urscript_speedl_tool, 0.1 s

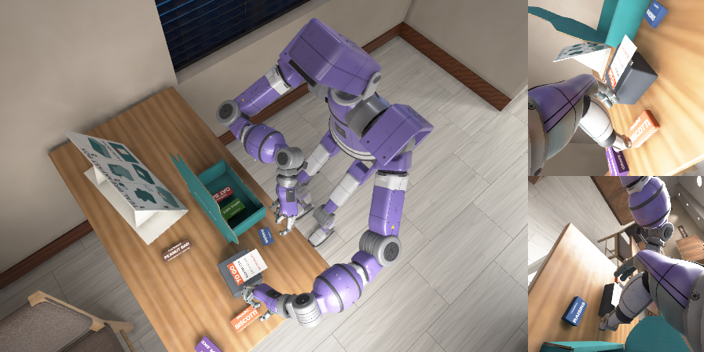R 70 1135 427, -40 89 -23, 36 -7 -93, 82, tips 15 -2 125, 24 95 126, 7 95 125, -10 40 66. L -6 1199 157, -46 83 -31, 60 3 -80, 66, tips 15 -6 125, 24 -87 125, 6 -88 125, -10 -41 66. Base. Camera 1291, 2 89 46, 100 -2 0

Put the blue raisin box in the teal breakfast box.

speedl(in_tool([0.056, -0.035, 0.205, 0.00, 0.00, 0.00]), a=5) # right
rq_move(38) # right
set_thumb([0.000, 0.000, 0.000]) # right
set_index([0.000, 0.000, 0.000]) # right
set_middle([0.000, 0.000, 0.000]) # right
set_ring([0.000, 0.000, 0.000]) # right
speedl(in_tool([0.015, -0.004, 0.078, 0.00, 0.00, 0.00]), a=5) # left
rq_move(78) # left
set_thumb([0.000, 0.000, 0.000]) # left
set_index([0.000, 0.000, 0.000]) # left
set_middle([0.000, 0.000, 0.000]) # left
set_ring([0.000, 0.000, 0.000]) # left
set_base([0.000, 0.000, 0.00])
